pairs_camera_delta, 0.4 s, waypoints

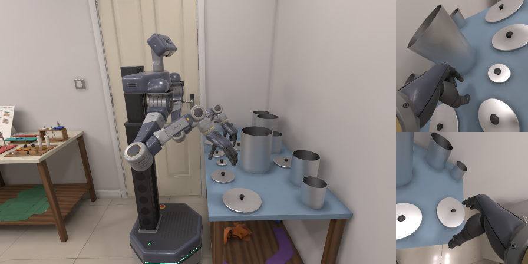R 110 124 953, 3 94 33, 92 11 -38, 96, tips 15 -12 123, 21 106 124, 4 106 125, -13 107 122, -28 104 102. L 203 78 1347, 3 94 33, -72 -21 66, 24, tips 15 -20 124, 15 -74 126, 7 -44 74, -10 -40 66, -21 -39 59. Base. Camera 1378, -3 -94 -33

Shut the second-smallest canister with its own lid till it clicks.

R: position x=+0 y=+0 z=+0 thumb thumb_x=+0 thumb_y=+0 thumb_z=+0 | L: position x=-51 y=+39 z=-70 rotation rx=+0.3 ry=+23.2 rz=+8.3 grip=+1 thumb thumb_x=+0 thumb_y=+0 thumb_z=+0 index index_x=+0 index_y=+0 index_z=+0 middle middle_x=+0 middle_y=+0 middle_z=+0 ring ring_x=+0 ring_y=+0 ring_z=+0 little little_x=+0 little_y=+0 little_z=+0 | base forward=+0 left=+0 turn_left=+0.0
